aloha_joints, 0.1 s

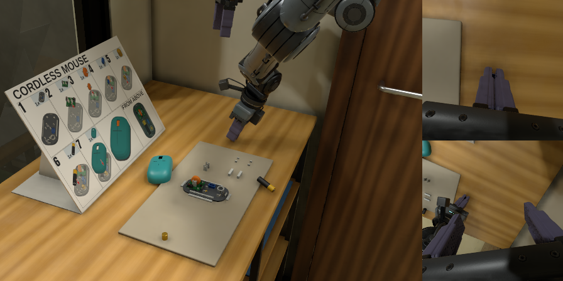R joints 15 0 -7 98 26 -112 130, 500 -207 286, 3 13 -99, 54 -83 -9, 94. L joints 35 -5 -93 51 -23 -50 -74, 401 -93 24, 35 -4 -94, -11 -99 0, 5. Torso joints 701. Base. Camera 67 952 646, 31 -80 -51, -92 -39 5
[0.614, -0.079, -1.617, 0.891, -0.407, -0.878, -1.294, 0.05, 0.254, 0.008, -0.125, 1.717, 0.454, -1.958, 2.270, 1.00, 0.701, 0.000, 0.000, 0.000]

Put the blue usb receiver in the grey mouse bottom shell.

[0.619, -0.060, -1.605, 0.936, -0.426, -0.903, -1.285, 0.06, 0.254, 0.007, -0.125, 1.717, 0.454, -1.958, 2.270, 1.00, 0.701, 0.000, 0.000, 0.000]
